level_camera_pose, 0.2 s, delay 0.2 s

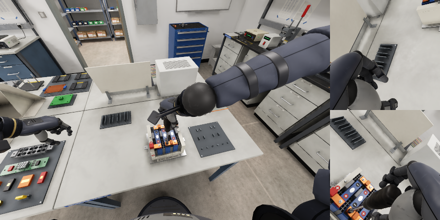R 12 370 276, 0 100 0, -47 0 88, 44, tips 14 17 124, 24 76 125, 6 76 125, -10 40 66, -22 39 59. L -418 431 239, 0 100 0, -53 0 -85, 19, tips 15 -23 125, 16 -70 125, 6 -43 74, -10 -40 66, -21 -39 59. Base. Camera 674, 0 74 67, 100 0 0
R503593319500600500453500588044t500500500i500500500m500500500r500500500l500500500 L395608310500600500447500415019t500500500i500500500m500500500r500500500l500500500 B500500500

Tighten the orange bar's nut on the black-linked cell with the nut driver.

R503593319500600500453500588035t501504500i499495500m500495500 Lm500499500
